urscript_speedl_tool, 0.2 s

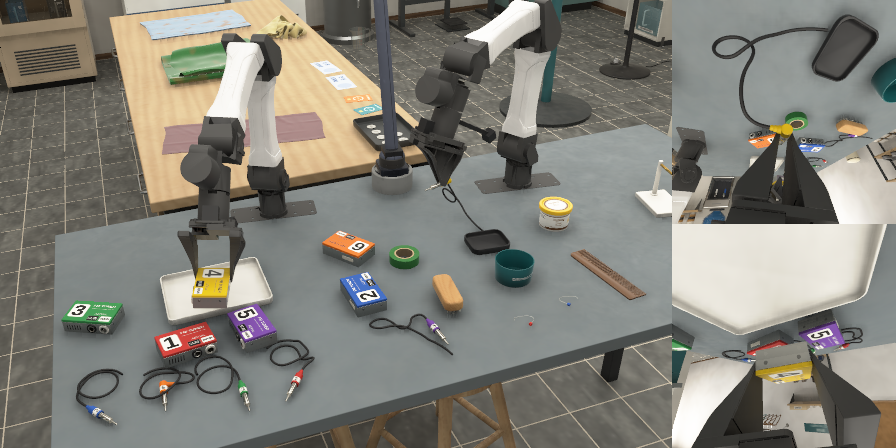R -256 750 1087, -3 74 -67, 100 8 3, 60. L 197 700 1340, -34 90 -27, 38 -13 -92, 11. Camera 831, -2 51 86, 100 4 0

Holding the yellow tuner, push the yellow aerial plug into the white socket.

speedl(in_tool([0.037, 0.104, -0.055, -0.42, -0.11, -0.52]), a=5) # right
rq_move(86) # right
speedl(in_tool([0.011, 0.009, -0.019, 0.14, 0.01, 0.46]), a=5) # left
rq_move(250) # left
